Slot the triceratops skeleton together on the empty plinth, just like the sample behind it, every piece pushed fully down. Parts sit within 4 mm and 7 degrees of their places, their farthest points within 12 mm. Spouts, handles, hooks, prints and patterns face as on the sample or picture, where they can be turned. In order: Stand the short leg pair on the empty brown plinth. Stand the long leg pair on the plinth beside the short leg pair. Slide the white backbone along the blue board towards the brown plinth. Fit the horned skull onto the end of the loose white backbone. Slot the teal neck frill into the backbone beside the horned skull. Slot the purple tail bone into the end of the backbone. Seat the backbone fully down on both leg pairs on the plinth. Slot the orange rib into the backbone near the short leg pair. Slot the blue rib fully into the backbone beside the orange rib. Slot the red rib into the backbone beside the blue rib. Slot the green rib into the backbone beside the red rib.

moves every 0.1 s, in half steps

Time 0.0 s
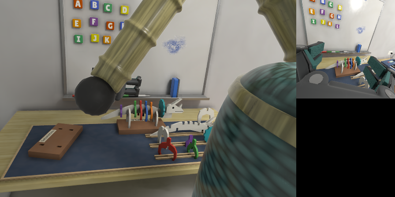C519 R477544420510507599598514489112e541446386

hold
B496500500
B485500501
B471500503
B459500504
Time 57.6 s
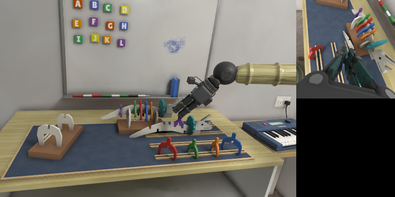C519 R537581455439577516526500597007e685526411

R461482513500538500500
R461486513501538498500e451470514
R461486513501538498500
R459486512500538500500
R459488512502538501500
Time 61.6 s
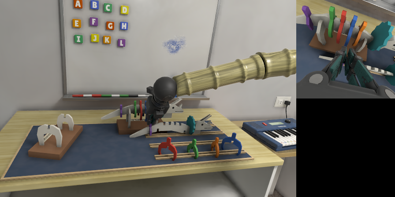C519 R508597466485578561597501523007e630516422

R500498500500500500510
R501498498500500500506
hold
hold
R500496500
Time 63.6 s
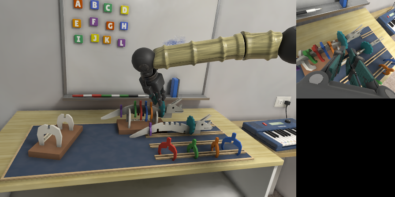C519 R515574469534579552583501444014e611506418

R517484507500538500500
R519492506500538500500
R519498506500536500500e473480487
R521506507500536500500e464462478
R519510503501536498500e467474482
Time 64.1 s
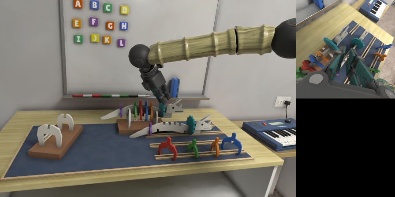C519 R521574471550579536558500419014e604502415

R515516501500536500500e465484485
R512520502500536500500e466492488
R512518502500536500500e466498491
R509518500500532500500e468498492
R508520502502526501500e474498493
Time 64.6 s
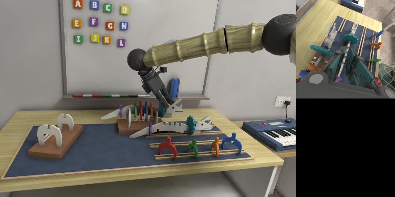C519 R524579471558579519532500405014e594500413

R506520501502518501500e482500495
R504512500500508500500e492502498
hold
hold
R508518493499500502512
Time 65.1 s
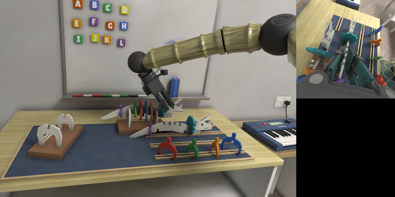C519 R525582472559579515524500403014e592500412

R516540491
R523558495
R523566499
R521564500
R519558503
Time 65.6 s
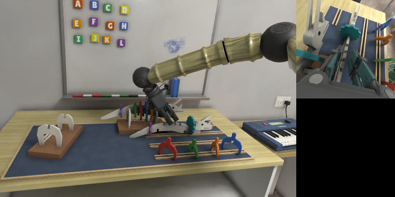C519 R531598471559579514524500403026e596505415

R516546504
R512534502
R504516500
hold
hold
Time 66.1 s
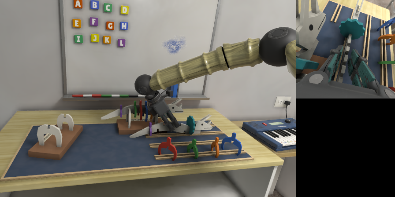C519 R533604471559579514524500403026e597509417

hold
R500500500500500500474
hold
hold
hold
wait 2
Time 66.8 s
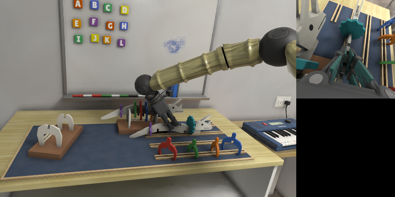C519 R533604471559579514524500403008e597509417

R501494498
R501476498
R500450500
R498422499500496500500
R496406498501492498500
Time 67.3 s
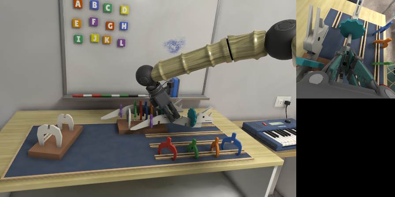C519 R533595471558580515525500403008e599503415

R492396498501484498500
R488396498499478497500
R484396496499476497500
R478400495500476500500e511454479
R464404492500476500500
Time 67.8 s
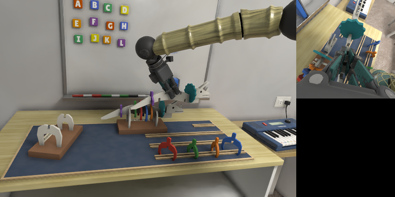C519 R528564470554580528546500411008e603488409

R450418487501476498500
R428450481501476498500
R412482477500476500500
R404504475500474500500
R401512473502474501500
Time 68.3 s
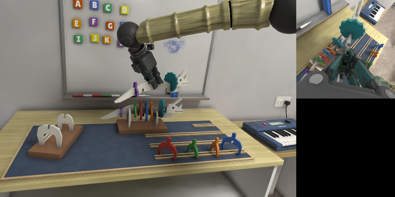C519 R506556465546580540566500424008e591484403

R400514471503474499500
R399516472502474501500
R399516472500474500500
R401516473500474500500
R400516471502474501500
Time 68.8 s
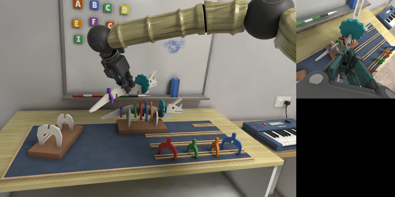C519 R478560458535579550582500443008e572489398

R400516471502474501500
R399514472502474501500
R399514472501474503500
R401514473502474501500
R399514472502474501500
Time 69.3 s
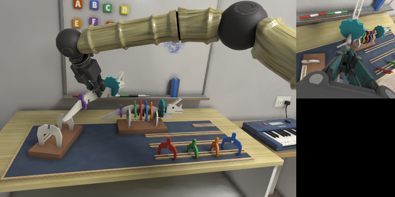C519 R453564451523579556592500462008e554497391

R397516471502474501500
R399516472502474501500
R399518472502474501500
R402520471501474503500
R411534475501478503500
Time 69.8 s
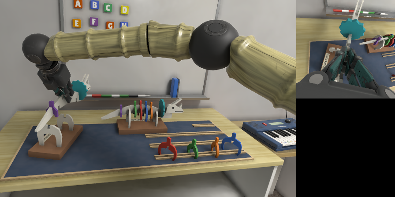C519 R423570443507580560599500488008e536510381

R428546481502484501500
R454548489502490501500
R478542495
R496522500
hold
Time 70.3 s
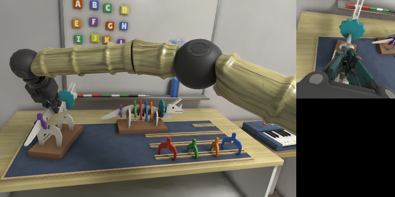C519 R414580441504579561600501493008e527521375

R501500498
hold
hold
R501504503
R500510504
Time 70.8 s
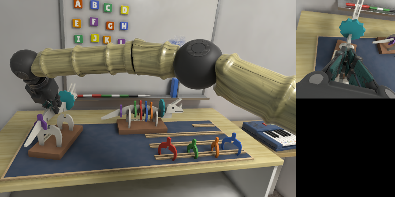C519 R414581441504579561600501493008e528521376

R501514503
R504514500
R507514499
R507516499
R505518498
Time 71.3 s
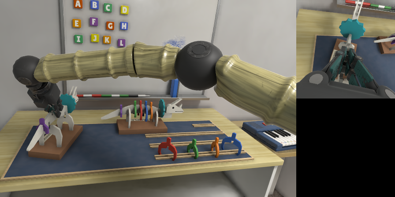C519 R415584442503579561600501493008e528522377

R506524497499498497500
R506532497
R505534498498500499500
R504528497
hold
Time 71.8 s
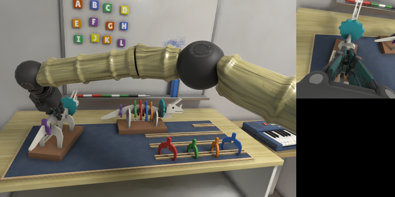C519 R417587441503578562600501494008e530522379

hold
R502508496505500496500
R502496496512502495500
R502490496509504496500
R503490499504506497500
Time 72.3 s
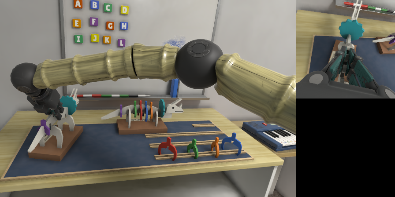C519 R416587441505575566600500493008e529521377

R504490505501506498500
R503490504
R498490499
R497494496
hold
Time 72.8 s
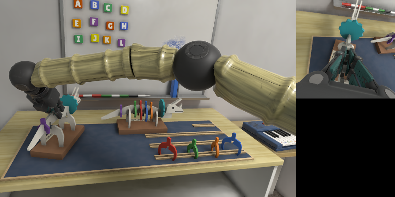C519 R417585441508575566599499490008e527522376

hold
R501502498
R501506498
R504512497
R504518497
R505526496
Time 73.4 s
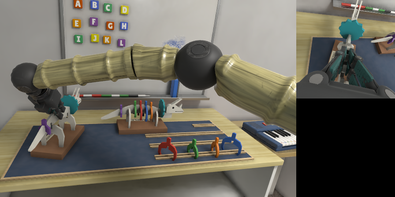C519 R418587442507574567599500490008e528521376

R506532494
R506528494
hold
hold
hold
R506528497502500496500
